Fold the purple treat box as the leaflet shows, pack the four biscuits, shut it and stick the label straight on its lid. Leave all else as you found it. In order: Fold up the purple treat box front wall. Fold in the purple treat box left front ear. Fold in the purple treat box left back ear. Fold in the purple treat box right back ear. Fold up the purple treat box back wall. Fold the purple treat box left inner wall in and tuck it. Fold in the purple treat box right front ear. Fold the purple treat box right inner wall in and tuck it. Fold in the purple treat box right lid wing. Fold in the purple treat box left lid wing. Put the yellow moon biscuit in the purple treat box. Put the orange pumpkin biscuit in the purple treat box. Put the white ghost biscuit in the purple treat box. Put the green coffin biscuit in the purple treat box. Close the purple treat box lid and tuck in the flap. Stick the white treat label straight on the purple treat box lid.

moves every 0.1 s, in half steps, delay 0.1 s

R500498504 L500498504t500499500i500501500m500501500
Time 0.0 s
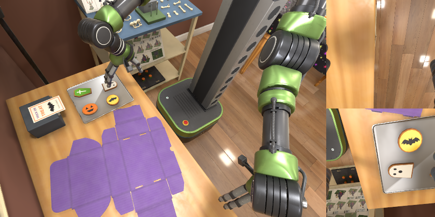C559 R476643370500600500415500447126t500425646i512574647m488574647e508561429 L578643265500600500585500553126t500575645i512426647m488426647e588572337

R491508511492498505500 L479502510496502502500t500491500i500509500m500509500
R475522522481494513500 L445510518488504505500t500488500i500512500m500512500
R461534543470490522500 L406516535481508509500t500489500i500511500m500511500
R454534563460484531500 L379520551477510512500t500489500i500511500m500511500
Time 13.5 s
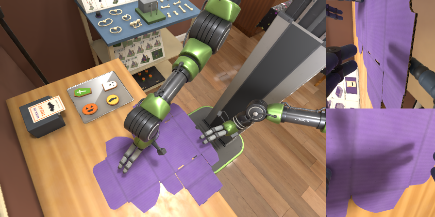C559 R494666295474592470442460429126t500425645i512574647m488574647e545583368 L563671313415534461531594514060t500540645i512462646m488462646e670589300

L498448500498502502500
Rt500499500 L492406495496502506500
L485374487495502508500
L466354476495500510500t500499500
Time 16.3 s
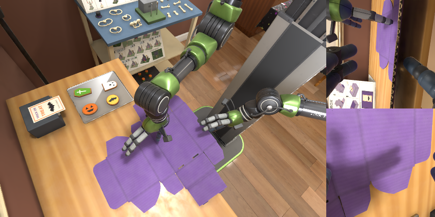C559 R501656305468587463423453456126t500425645i512574647m488574647e557593386 L556649317408529472525596514059t500539645i512462646m488462646e678586300

R524514528492516495500 L500502502
R515518515 L500512506502502500500
R513520509 L499526514506506500500
R513524509 L500550524508510499500
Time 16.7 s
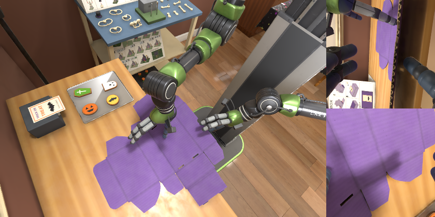C559 R505657310466585461417453470126t500425645i512574647m488574647e563596395 L556649318408529472526596514059t500539645i512462646m488462646e677586300

R515530511 L500572532510514499500
R515534511 L502588534510516499500
R513538509t500499500 L502592532510516499500
R509536507 L502578524508512499500
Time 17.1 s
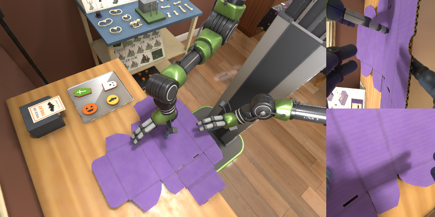C559 R507662312466586461417454471126t500427646i512574647m488574647e564596396 L556660322407530480527595517061t500540646i512462646m488462646e675588302

R504530506t500497499 L501558516506508500500
R502522504t500496499 L499532510t500497500
hold
Rt500494498
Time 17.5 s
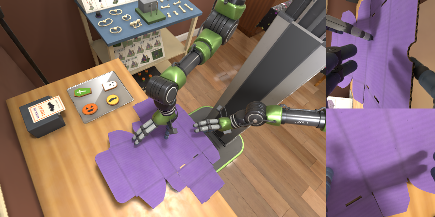C559 R508664312468586461416455470126t500428647i512574647m488574647e564596396 L556671325406531486528594519060t500540646i512462646m488462646e671590304

R502520502
Rt500492497
Rt500492496
Rt500492496
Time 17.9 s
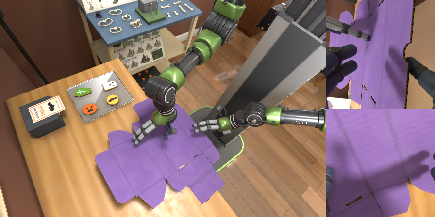C559 R508664312469587461415456470126t500428647i512574647m488574647e563596395 L556672325406531486528594519059t500539646i512462646m488462646e670590304

R504520504497502508500t500491496
Rt500491496 L500500498
Rt500491496
R506520504t500491495
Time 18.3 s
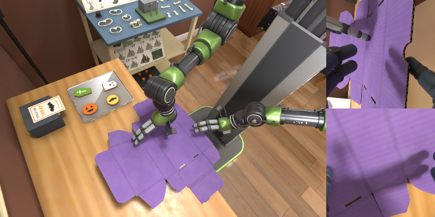C559 R508664312469587461415456470126t500427647i512574647m488574647e563596395 L556672325406531487528594519059t500539646i512462646m488462646e670590304

Rt500490495
hold
Rt500489495
hold
Rt500489495 L502494502
L502484506502498498500
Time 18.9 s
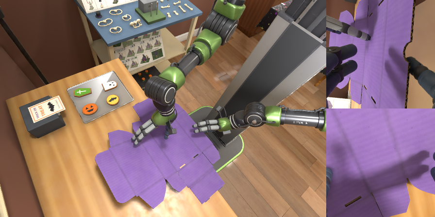C559 R508664312469587461415456470126t500427646i512574647m488574647e563596395 L556672325406531486528594519059t500539646i512462646m488462646e670590304

Rt500488495 L500468504504496494500
L494446500507496489500
Rt500488494 L483434491511498485500
L469428480515498481500t500499500
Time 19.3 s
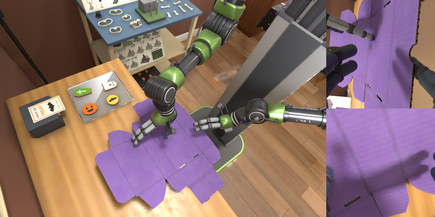C559 R507664312468587461416456470126t500426647i512574647m488574647e563596395 L556666325408535485532592522062t500542646i512462646m488462646e672589303

L452434469518500477500
Rt500488494 L437446460520500472500t500492499
Rt500488494 L426466453524500470500t500490499
L422486447526500468500t500488499
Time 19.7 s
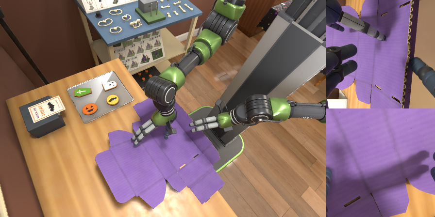C559 R508664312468586461416455470126t500426646i512574647m488574647e563596395 L549657321414550489545584531067t500546646i512462646m488462646e673590313

L426502449524500470500t500488499
Rt500487493 L437510456520500472500t500488499
L456514469515500479500t500489499
L475510482t500492500
